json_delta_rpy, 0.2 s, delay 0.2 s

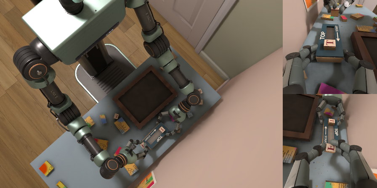R 561 -154 86, 12 72 -68, 97 6 24, 14, tips 0 -17 144, 12 9 144, -12 20 147. L 572 -15 26, 4 -87 -49, -100 -4 -1, 59, tips 0 39 146, 12 -37 146, -12 -38 146. Base. Camera 523 -128 1361, -12 11 -99, 68 73 0

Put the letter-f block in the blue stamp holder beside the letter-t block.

{"right": {"position": {"x": 2.8, "y": 34.2, "z": -4.5}, "rotation": {"roll": -0.1, "pitch": -0.7, "yaw": 2.4}, "grip": 0.00}, "left": {"position": {"x": 0.1, "y": 0.4, "z": 0.0}, "grip": 0.35}}
